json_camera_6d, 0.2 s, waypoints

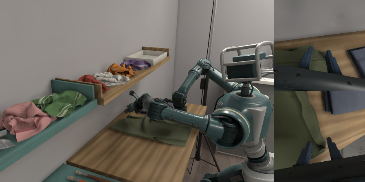R 270 165 1445, 16 62 77, 27 -77 57, 39. L -55 131 1511, -53 38 75, 74 -22 64, 34. Base. Camera 1509, 1 -94 -33
{"right": {"position": [0.270, 0.165, 1.445], "rotation": [-0.950, -0.112, 0.292, 0.268, -0.774, 0.574], "gripper": 0.039}, "left": {"position": [-0.055, 0.131, 1.511], "rotation": [-0.413, -0.896, 0.162, 0.737, -0.225, 0.637], "gripper": 0.034}, "base": [0.000, 0.000, 0.000]}

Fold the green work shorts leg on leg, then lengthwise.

{"right": {"position": [0.267, 0.172, 1.448], "rotation": [-0.950, -0.112, 0.292, 0.268, -0.774, 0.574], "gripper": 0.039}, "left": {"position": [-0.052, 0.127, 1.527], "rotation": [-0.423, -0.891, 0.164, 0.729, -0.227, 0.646], "gripper": 0.037}, "base": [0.000, 0.000, 0.000]}
